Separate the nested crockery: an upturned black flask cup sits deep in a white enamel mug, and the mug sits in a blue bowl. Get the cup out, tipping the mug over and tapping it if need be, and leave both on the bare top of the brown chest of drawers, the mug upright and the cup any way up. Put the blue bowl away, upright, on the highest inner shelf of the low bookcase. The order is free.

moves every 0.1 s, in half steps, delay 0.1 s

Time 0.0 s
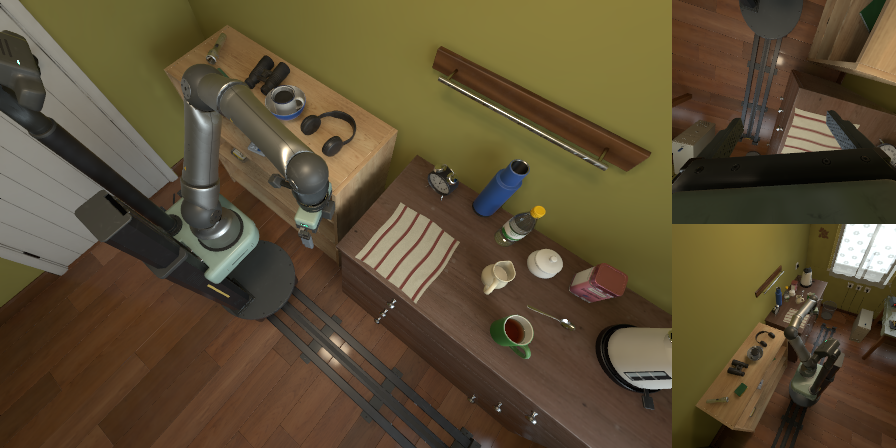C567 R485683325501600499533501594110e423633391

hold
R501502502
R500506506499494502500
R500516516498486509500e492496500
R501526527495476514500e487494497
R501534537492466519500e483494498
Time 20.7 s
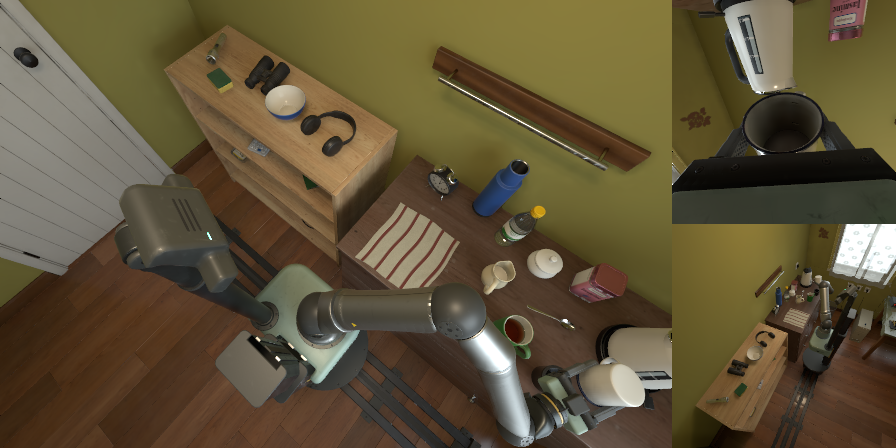C567 R648698236591492540460506592080e550647269

R451464550433484474500e472474536
R446476555429482473500
R443482552430482471500
R442486554432480468500
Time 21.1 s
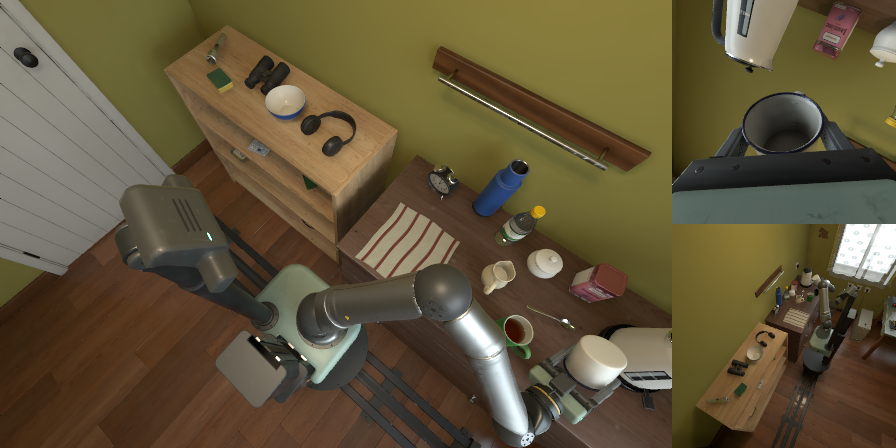C567 R636691248585499553457558569080e543640276

R440490557433480464500
R439494559436478461500e470480528
R437500560438474458500e474484527
R435502560439472456500e469482523
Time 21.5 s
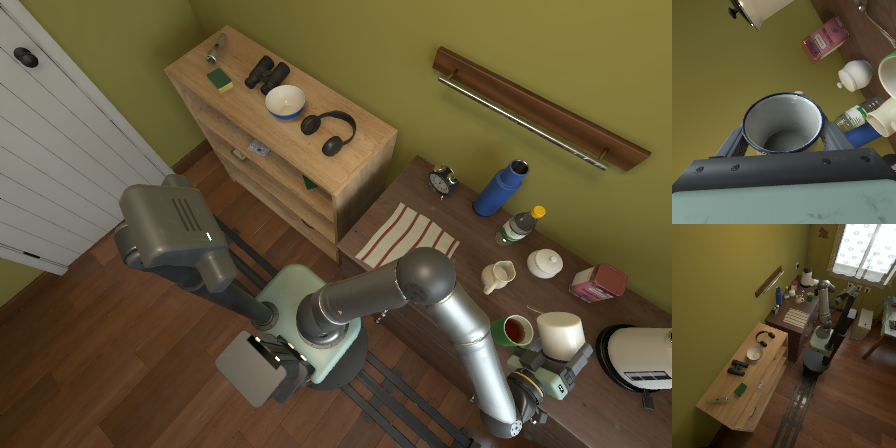C567 R623690260575505566473593524080e535635282

R435504558439472456500
R436504558441474455500
R438506557443472455500
R443510552444470452500
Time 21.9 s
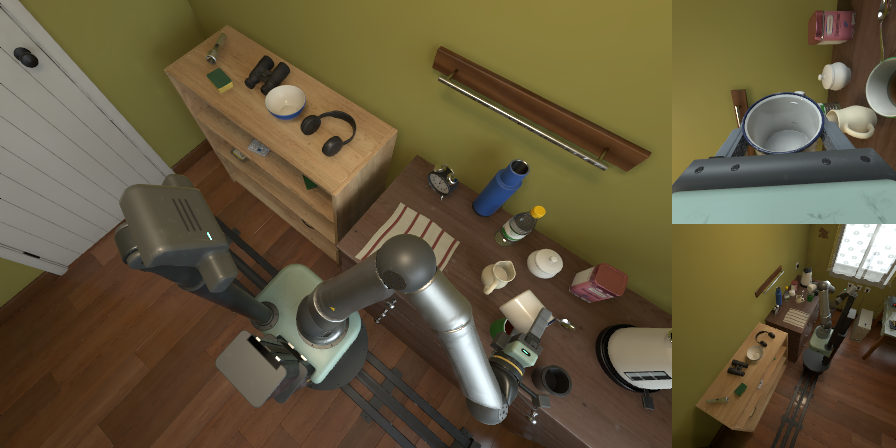C567 R609691273564514576506597477080e525630285

R448512547448468450500e470488510
R453514543453466446500e480494511
R455516541455466446500e485494506
R456518536457466445500e480492503
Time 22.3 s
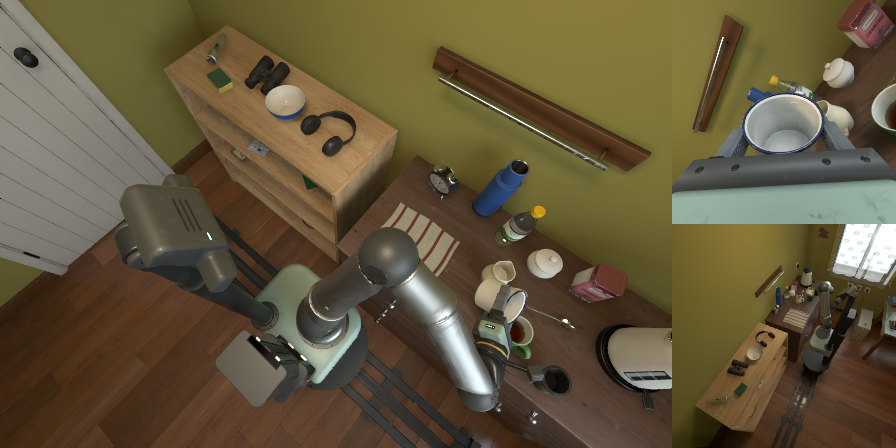C567 R598694283551521583551571451080e519628287

R458522536457464445500
R463538532458466449500
R468554527463470454500
R480568518474478465500
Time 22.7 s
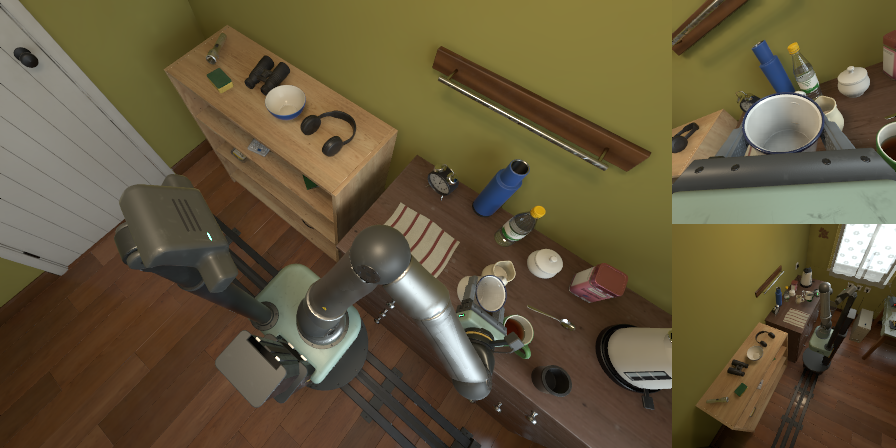C567 R589702290539530587584528453080e518627288

R490576509484484477500e569534528
R495578503490488484500e579542527
R497576503493490487500e572542514
R496574501493492487500e561536495
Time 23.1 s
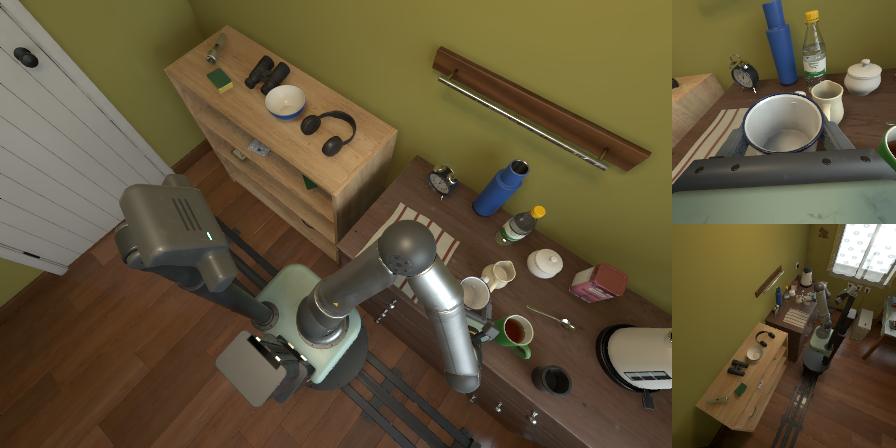C567 R588720291535532588591512460080e533636293

R496572501493492487500e555534488
R496564501493492489500
R497552503494494493500
R498536501
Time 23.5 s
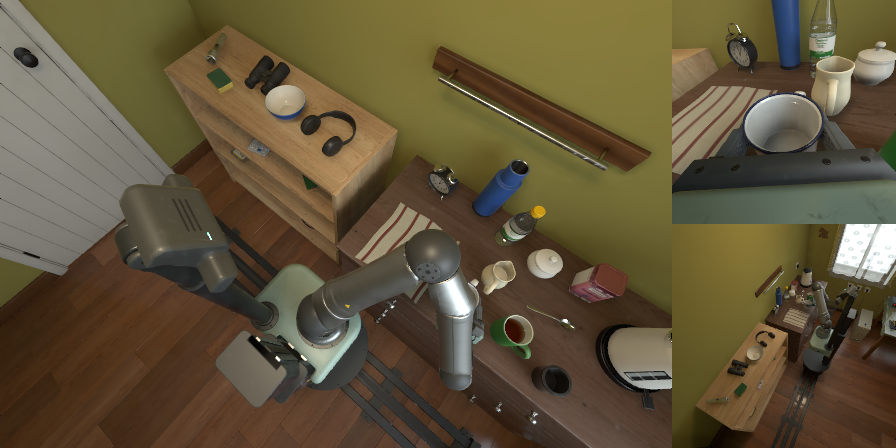C567 R587734292532534588594502465080e544643291

R499522498
R500510500
hold
R500502500
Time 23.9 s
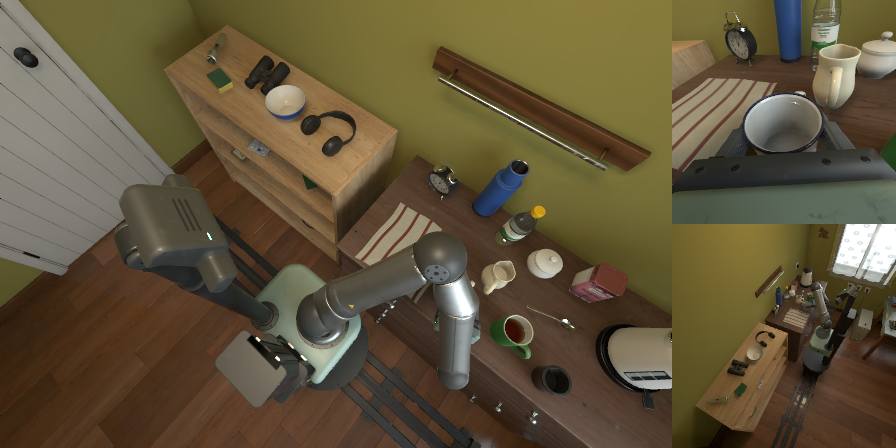C567 R587737292532534588594501465080e547645292

R500502500500500500500
hold
R500502500500500500524
hold
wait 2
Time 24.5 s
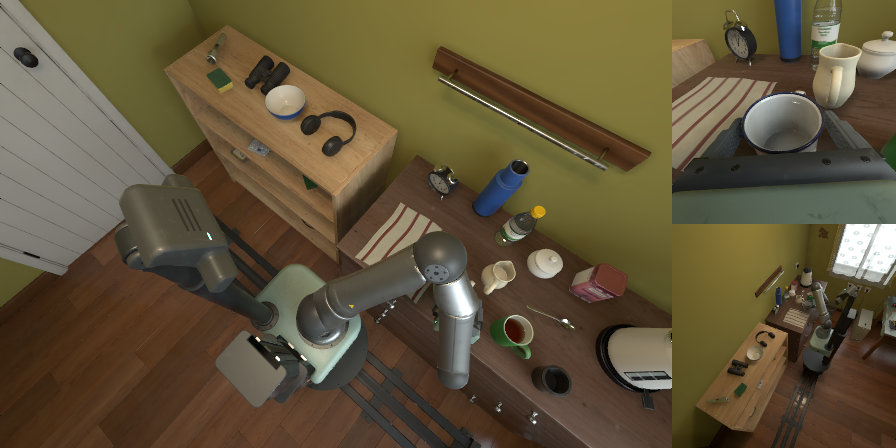C567 R587737292532534588594501465104e547645292

R499498496
R494488483e491488480
R488474470e477474460
R486456460e465466462
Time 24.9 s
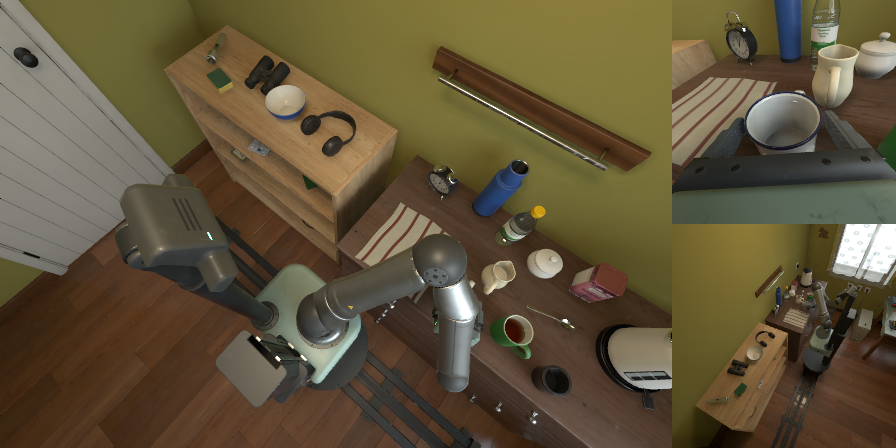C567 R586734288532534588594502465104e544643287

R488440460500500500492
R491426473
R496416491500498500461
R498410501
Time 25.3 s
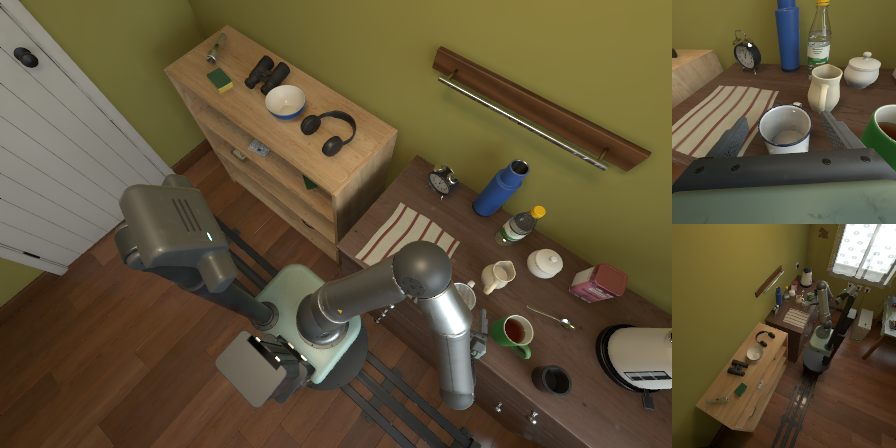C567 R584718282532534588594501465066e531633283

R500412500500500500478
R500432500
R500456500
R502480499
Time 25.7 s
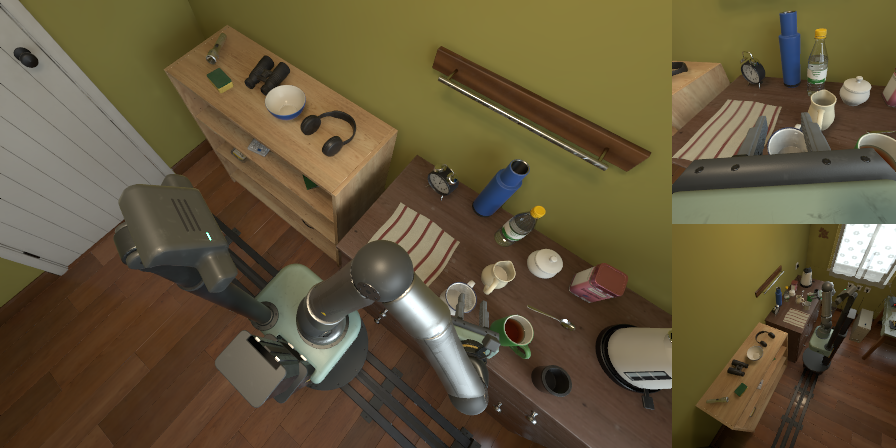C567 R583703282532535588594501465044e515625280

hold
R501500502
Re506502507
hold
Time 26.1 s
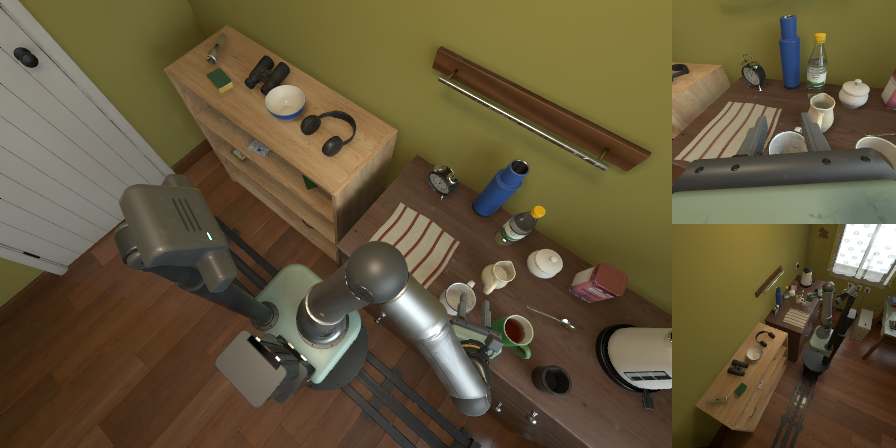C567 R583703282532534588594501465044e515625280

hold
hold
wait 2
R499502498
hold
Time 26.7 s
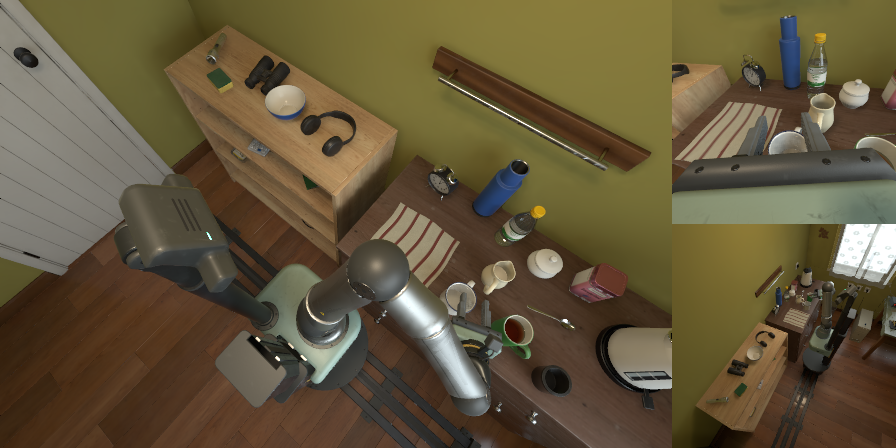C567 R584703282532534588594501465044e515626280

hold
hold
B500503500
B500510500
B500521500
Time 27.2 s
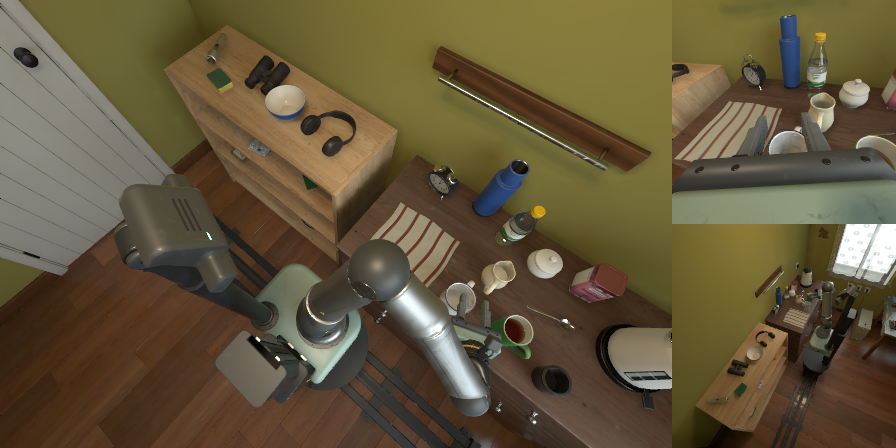C567 R583703283532534588594501465044e514626281

B500531500
B500541500
B500549500
B500556500
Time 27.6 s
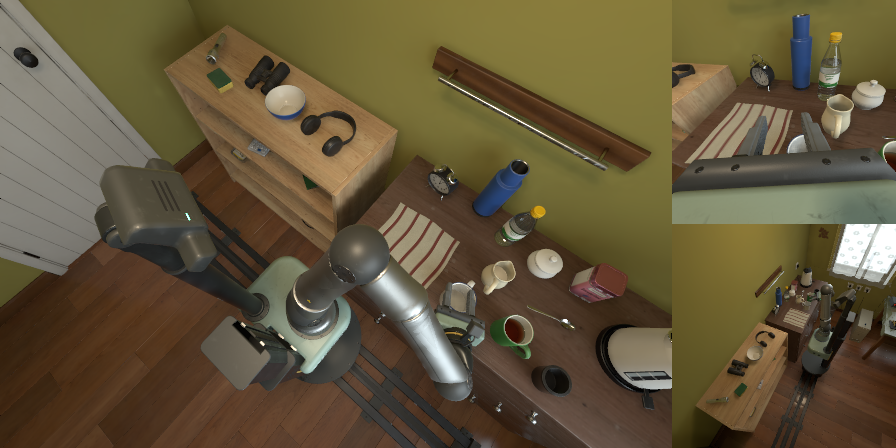C567 R572703292532534588594502465044e501626293

B500561500
B500564500
B500565500
B500565500
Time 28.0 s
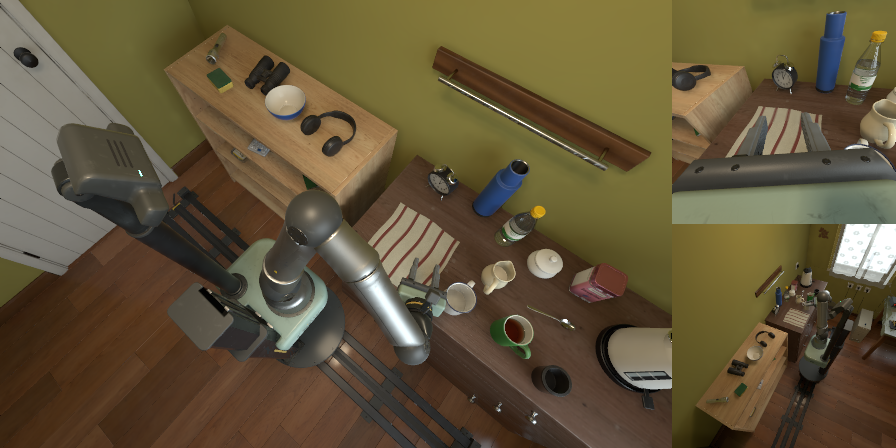C567 R551703310532534588594501465044e480626311

B500563500
B500560500
R502500499 B499554499
B499547499
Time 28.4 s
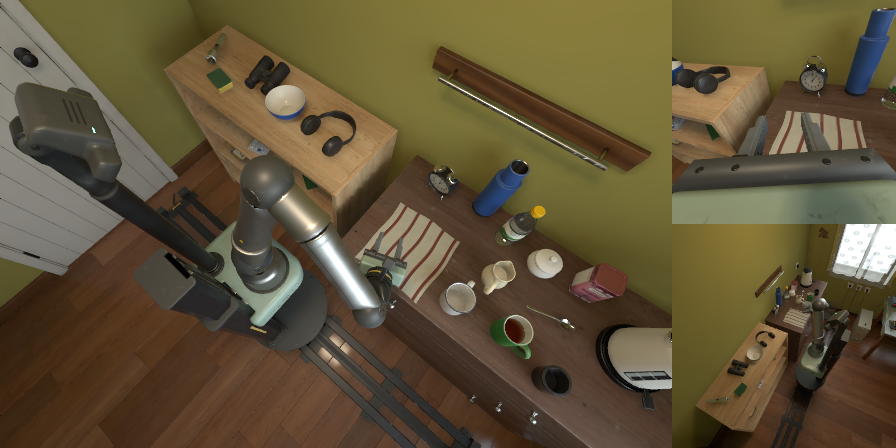C567 R530703328532534588594501465044e459626328

B501538500
B501529500
B499519500
B499509500
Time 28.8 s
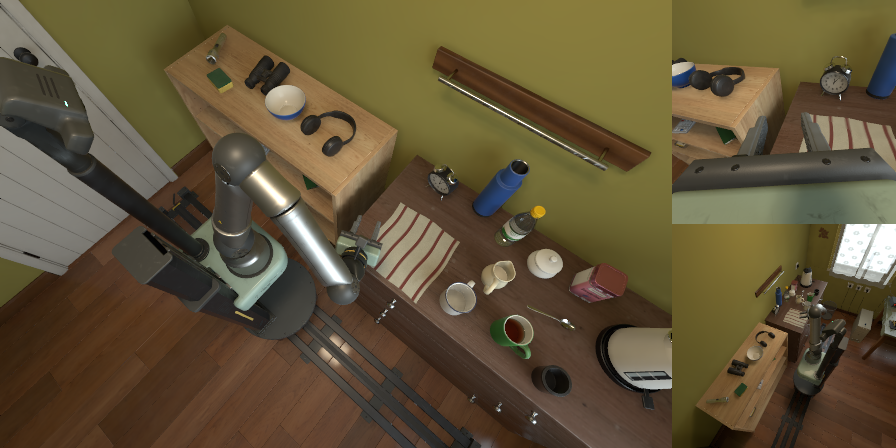C567 R518703338532535588594501465044e449626337

hold
hold
hold
hold
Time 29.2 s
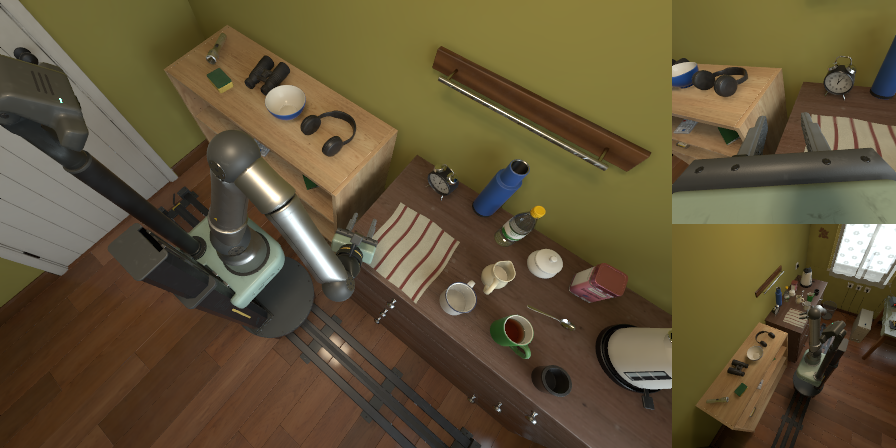C567 R517703339532534588594501465044e449626337

R489500515491498513500
R476502529480494526500
R463500541474492536500
R460502545468492543500
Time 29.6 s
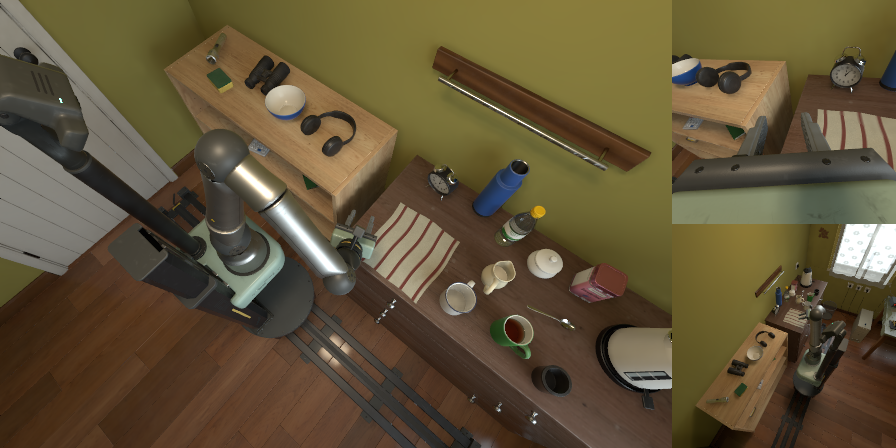C567 R513703343524547585594511467044e437622334

R456500546466492544500
R458498546464492544500
R456498546464492544500
R453498549464494544500
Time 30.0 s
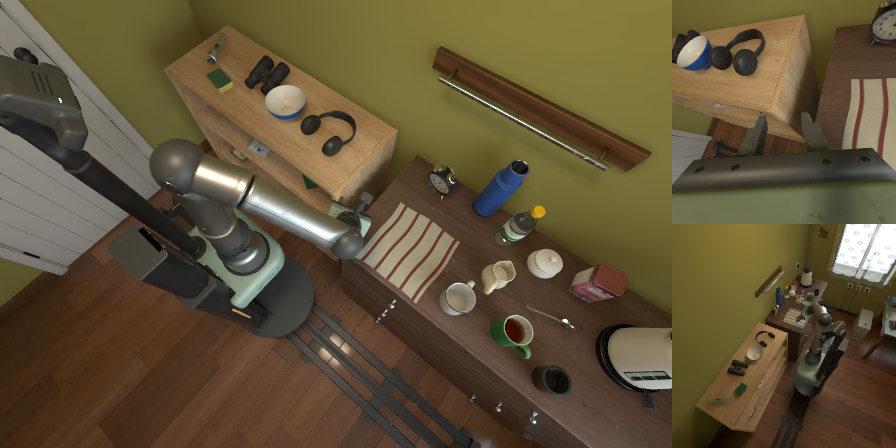C567 R504703353499571570588533467044e425621327

R450498552461494541500
R447498557456494536500
R446498562452496529500
R444498564447498520500
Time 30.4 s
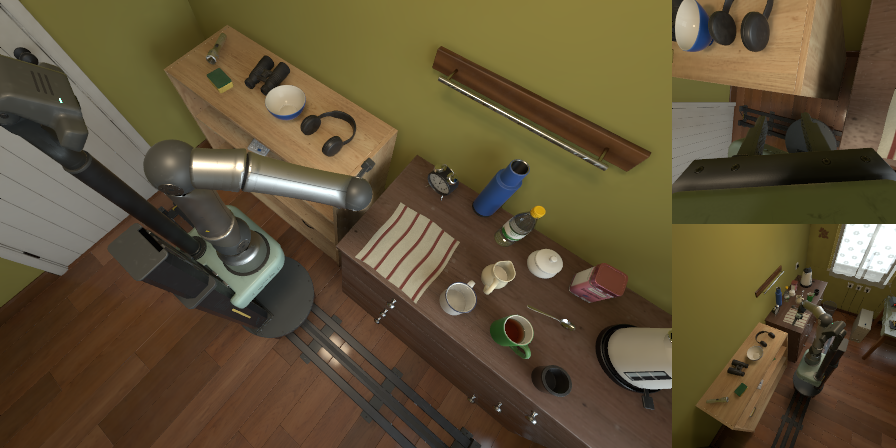C567 R493703366474586544578546458044e424621329

R447500565444500506500
R449504567445500496500
R453504566448500484500
R455504567450498476500
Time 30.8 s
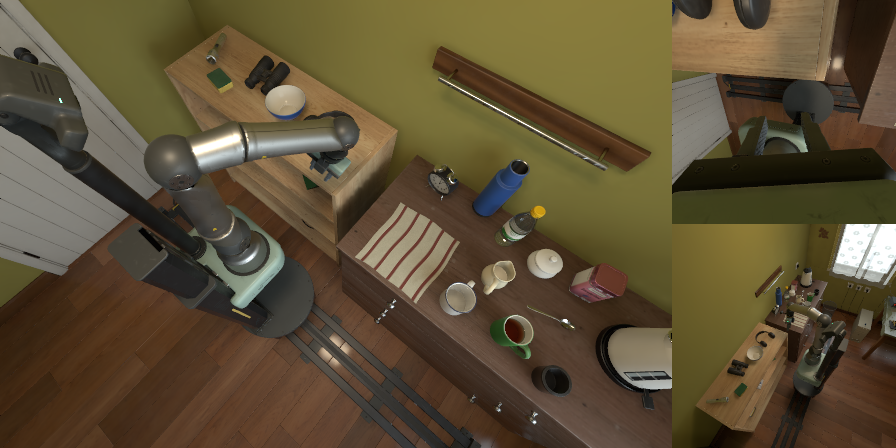C567 R481703380472596505577526442044e424620333

R451504575456496466500
R450504585466496457500
R449502590481494449500
R452502593494492446500
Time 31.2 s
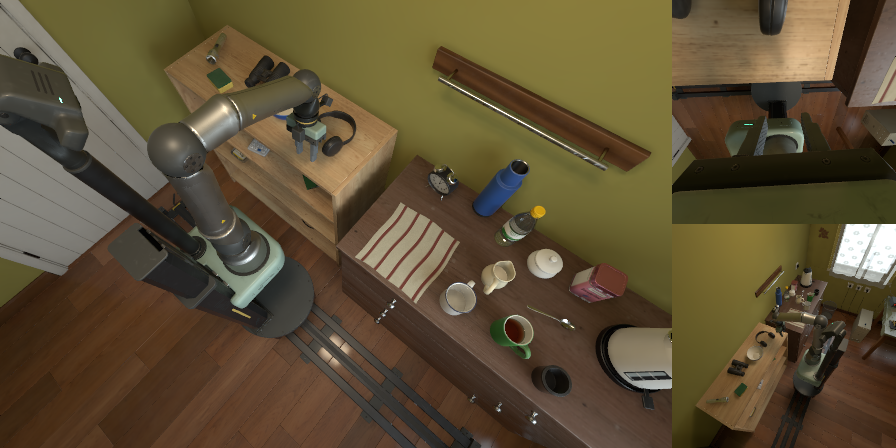C567 R471704397501597475580485443044e422621340

R455500590507488447500
R456502586518486450500
R451502581525484452500
R442504579530480457500
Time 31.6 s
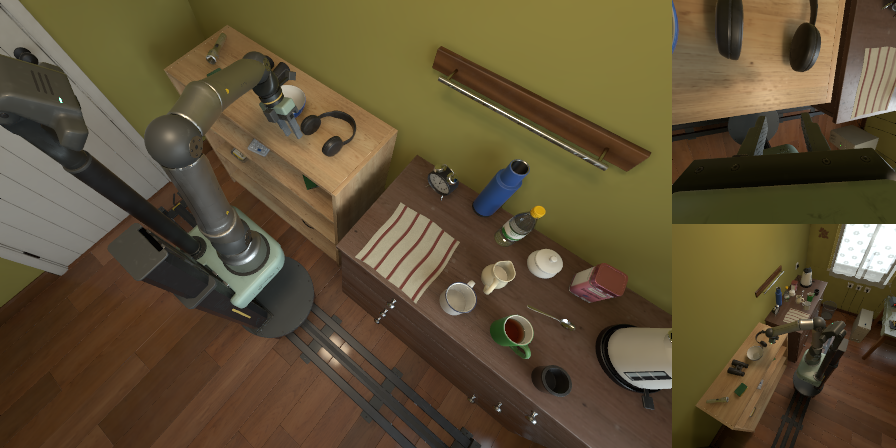C567 R460704417541590484573457447044e419621343

R426508573539476467500
R415512561544472480500
R412514552546470492500
R421516554546468503500
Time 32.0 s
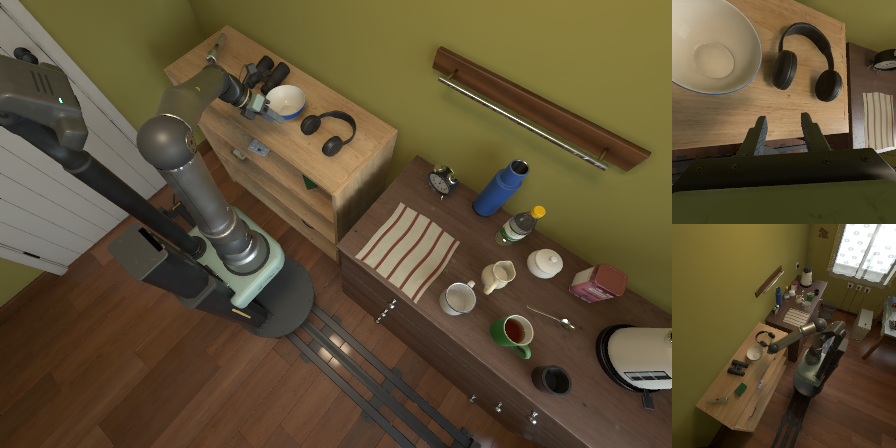C567 R443706433559578519574457448044e417621339

R442516571546468509500
R462516593544468509500
R483516608541470508500
R497512608537472507500
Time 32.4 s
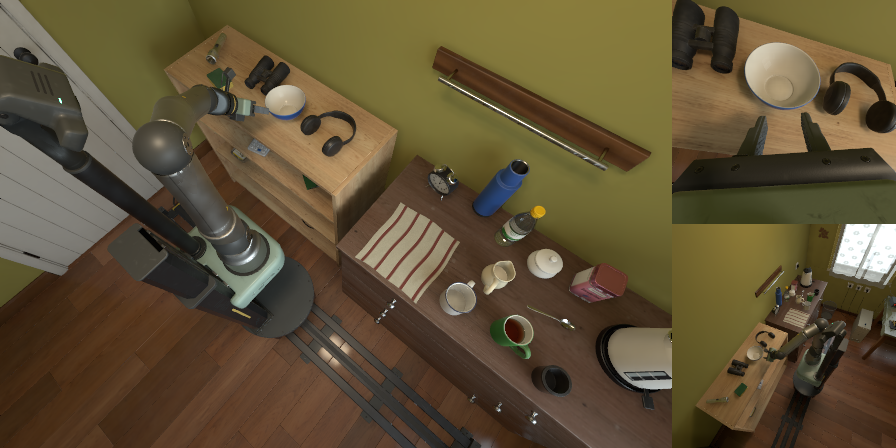C567 R431709450547568557587477456044e416621343

R508510587526480506500
R511506557516488504500
R508500529509494502500
hold
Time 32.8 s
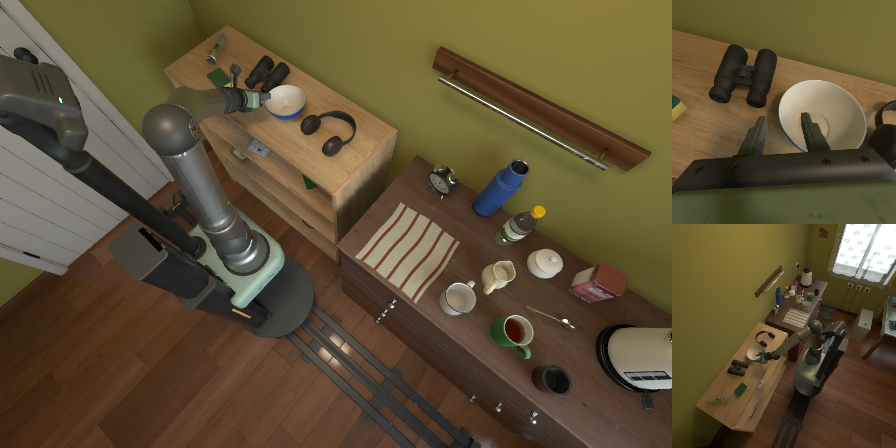C567 R431711467535558573593487466044e417623352

hold
hold
hold
hold
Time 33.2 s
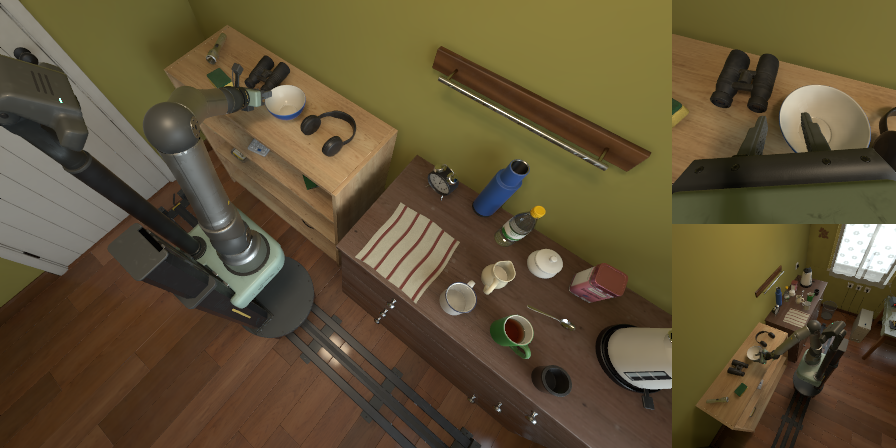C567 R432711467535557574593487466044e417622352

R504500499
R503500497
hold
R500500500
hold
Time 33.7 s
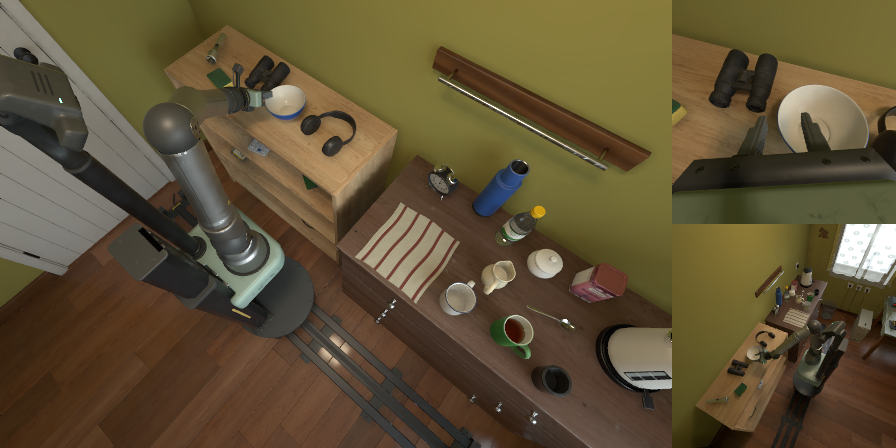C567 R432711467535557574593487466044e417622352

hold
R502514508
R504528515
R506534521501500502500
R506534523e494512541
